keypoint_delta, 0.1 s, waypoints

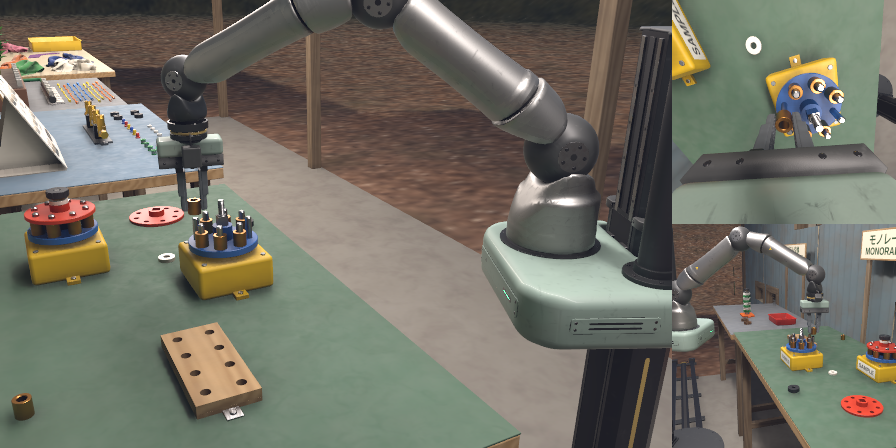R -258 374 1105, 0 100 0, 96 0 28, 23. Base. Camera 527, 0 35 94, 100 0 0

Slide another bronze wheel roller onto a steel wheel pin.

R500502500510501503491501497 B500500500
